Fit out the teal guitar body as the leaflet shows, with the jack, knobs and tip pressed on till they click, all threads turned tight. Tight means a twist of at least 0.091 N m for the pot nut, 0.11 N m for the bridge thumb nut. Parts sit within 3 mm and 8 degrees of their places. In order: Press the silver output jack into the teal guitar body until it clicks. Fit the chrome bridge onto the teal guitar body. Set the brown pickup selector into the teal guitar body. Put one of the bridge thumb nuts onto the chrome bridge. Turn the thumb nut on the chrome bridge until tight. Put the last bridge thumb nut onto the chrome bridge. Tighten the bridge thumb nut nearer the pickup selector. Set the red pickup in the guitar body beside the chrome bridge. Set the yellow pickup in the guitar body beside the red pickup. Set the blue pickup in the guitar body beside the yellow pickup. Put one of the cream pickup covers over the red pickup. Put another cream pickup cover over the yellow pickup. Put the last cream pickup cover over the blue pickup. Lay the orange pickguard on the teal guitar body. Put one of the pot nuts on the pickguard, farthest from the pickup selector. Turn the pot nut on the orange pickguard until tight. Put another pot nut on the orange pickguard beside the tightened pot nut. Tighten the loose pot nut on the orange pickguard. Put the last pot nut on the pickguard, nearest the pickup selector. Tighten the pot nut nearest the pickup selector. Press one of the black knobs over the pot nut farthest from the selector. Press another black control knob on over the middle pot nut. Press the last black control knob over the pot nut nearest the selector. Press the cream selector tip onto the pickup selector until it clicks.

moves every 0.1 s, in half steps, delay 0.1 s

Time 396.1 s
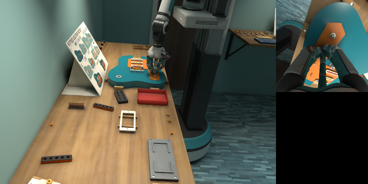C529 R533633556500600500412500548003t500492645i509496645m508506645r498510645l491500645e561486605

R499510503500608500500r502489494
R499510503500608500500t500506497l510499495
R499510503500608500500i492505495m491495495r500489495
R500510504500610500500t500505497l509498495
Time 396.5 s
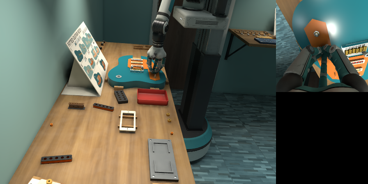C529 R533633555499600500481500598005t500492645i509496645m509506645r501512645l490502645e561486605

R500510504500600500500m491495495
R500510504500560500500r501491495
R499510503500522500500i490503494r502490495
Rt500507496i490504494m491493494r502489494l511497494
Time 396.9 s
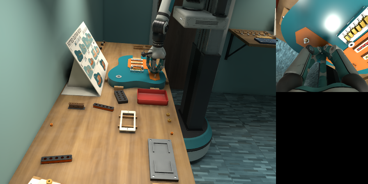C529 R533633556499600500526500597004t500492645i509496645m508506645r498511645l489503645e561486605

Ri489504493m491493493r503488493l512497494
R501498502500500500500i489505493m491492493l513497494
hold
hold
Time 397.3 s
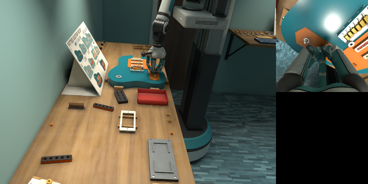C529 R533633556500600500526500596004t500492645i508495645m508507645r497510645l490500645e561486605

Rl512500493
R501498502500500500500
hold
Ri490506493
Rt500506496i491507493m492491493r503489493
Rt500507495i491506493m492492493r503488493l511500493
Rt500504497i495506495m494494495r501491495l508499495
Rt500496499i504503498m498501498r496498498l499497498
Rt500489501i512501502m503508501r492505501l491495501
Rt500488501i514499503m504509502r492508502l489495502
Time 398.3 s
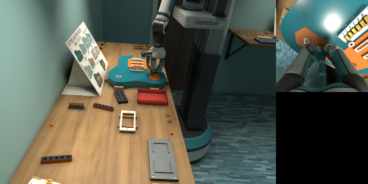C529 R533633556500600501526499596004t500490645i510497644m507507645r495509645l490499644e561486605

Rt500491502
R502498504t500497501i505498501r497504501
R502488504498502501500i501499500
R500474504i499499500l500499500
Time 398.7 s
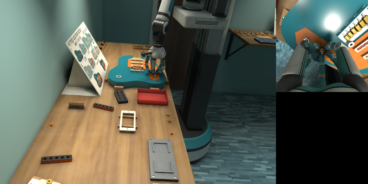C529 R533633556500600500527500596025t500479646i523496647m511515647r488516646l479494646e561485606

R482460521500492500500i498499500l501500500
R457454546500476500500r501500500
R434460570500460500500t500501500
R421476584500446500500i499500500
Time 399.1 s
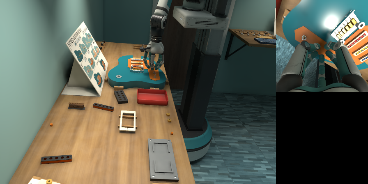C529 R529626560499600500519500598025t500479646i521495647m511516647r487516646l480494646e560480611

R415492590500434500500
R413498591500426500500
R416498587501422502500i499499500l501500500
R423496583501420502500
